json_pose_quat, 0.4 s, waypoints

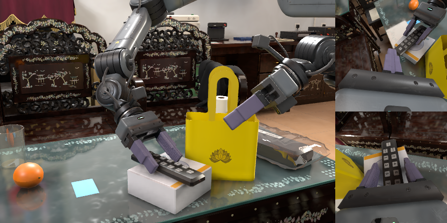R 539 -197 80, 11 82 -56, 99 -14 0, 64. L 513 -54 192, 62 -53 -58, -78 -53 -35, 0. Base. Camera 1077 217 386, -77 -58 -28, -60 80 0
{"right": {"position": [0.539, -0.197, 0.080], "rotation": [0.309, -0.665, -0.580, -0.354], "gripper": 0.064}, "left": {"position": [0.513, -0.054, 0.192], "rotation": [0.061, 0.748, -0.482, 0.452], "gripper": 0.000}, "base": [0.000, 0.000, 0.000]}

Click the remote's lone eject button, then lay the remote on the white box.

{"right": {"position": [0.539, -0.199, 0.097], "rotation": [0.308, -0.665, -0.580, -0.355]}, "left": {"position": [0.513, -0.053, 0.192], "gripper": 0.040}}
